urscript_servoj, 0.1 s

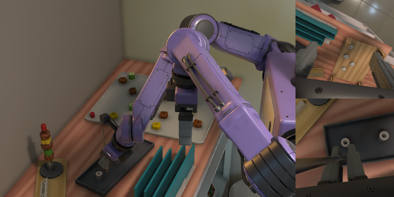R joints 121 -9 36 84 -64 -59 -54, 595 -36 98, 48 -25 -84, -46 -89 0, 14. L joints 152 49 70 116 94 123 -159, 342 165 402, 0 0 -100, 0 100 0, 94. Torso joints 820. Base. Camera 313 1070 1089, 11 -82 -56, -99 -11 -3
servoj([2.1204, -0.1568, 0.6204, 1.4591, -1.1178, -1.0311, -0.9403]) # right
rq_move(216) # right
servoj([2.6478, 0.8612, 1.2196, 2.0276, 1.6390, 2.1553, -2.7799]) # left
rq_move(0) # left
set_torso([0.820])
set_base([0.000, 0.000, 0.0000])

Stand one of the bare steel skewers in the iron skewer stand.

servoj([2.0880, -0.1434, 0.6085, 1.4100, -1.1217, -1.0257, -0.9833]) # right
rq_move(255) # right
servoj([2.6474, 0.8604, 1.2195, 2.0268, 1.6390, 2.1550, -2.7799]) # left
